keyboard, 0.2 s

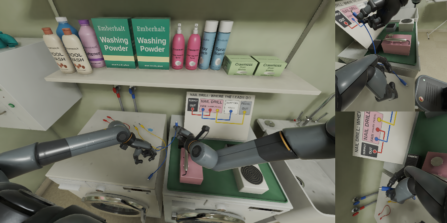R 44 489 425, -72 3 69, 46 76 45, 0, tips 19 41 122, 25 63 123, 6 44 75, -13 40 67. L -111 607 308, 5 89 -45, -86 -19 -47, 14, tips 17 -25 107, 26 -68 109, 6 -43 75, -13 -40 67. Base. Camera 703, 0 66 75, 100 0 0

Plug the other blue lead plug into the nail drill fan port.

L> d3 f14 s2 i9 e9 l1
